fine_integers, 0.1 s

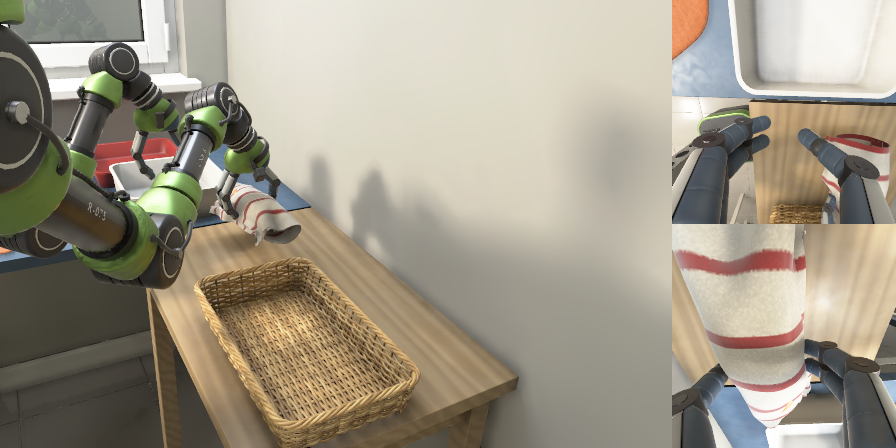R 602 206 914, 3 14 -99, -99 15 -1, 70, tips 0 -60 145, 12 26 147, -12 28 147. L 513 398 953, 0 0 -100, 97 -25 0, 30, tips 0 24 146, 12 -23 147, -12 -23 147. Base. Camera 42 -697 1389, 60 67 -43, 76 -65 5
60189,20631,91405,-19684,22933,1386,7013,0,-5996,14479,1152,2639,14734,-1151,2816,14737,51292,39843,95325,24863,19200,-46,2971,0,2403,14559,1151,-2275,14707,-1152,-2281,14687,0,0,0

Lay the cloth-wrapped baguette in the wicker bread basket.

58847,16218,93099,-20461,23612,40,5468,0,-5678,14573,1152,1939,14634,-1152,2116,14637,51284,39849,95332,24863,19199,-44,2987,0,2322,14551,1151,-2287,14701,-1151,-2294,14682,3,-3,0
